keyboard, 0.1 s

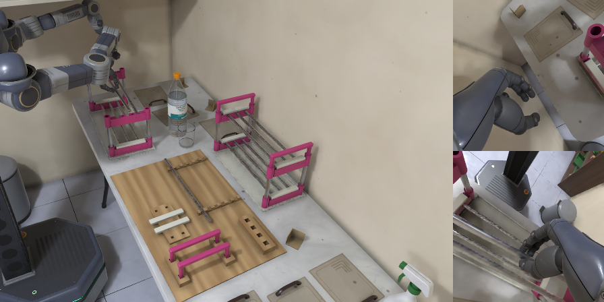R -454 901 1609, 37 91 18, -81 41 -41, 9, tips 15 35 125, 24 58 126, 7 59 125, -10 43 55, -22 42 51. L -587 895 1945, -35 91 -20, -79 -41 -46, 28, tips 15 -25 124, 24 -68 125, 7 -68 126, -10 -40 66, -21 -40 59. Base. Camera 1868, 4 61 79, 100 -6 0

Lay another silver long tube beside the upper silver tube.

R> d1 s1 x9
